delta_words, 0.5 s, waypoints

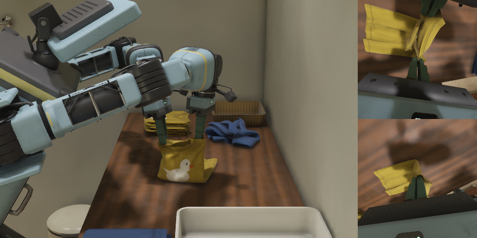R 51 505 1440, -12 99 -10, -30 -13 -95, 2. L -53 521 1466, 15 97 -20, -31 -14 -94, 5. Base. Camera 649, 0 30 95, 100 2 0

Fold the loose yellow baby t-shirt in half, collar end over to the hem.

R near 16 close 2 L left 1 near 16 open 2 B502514500
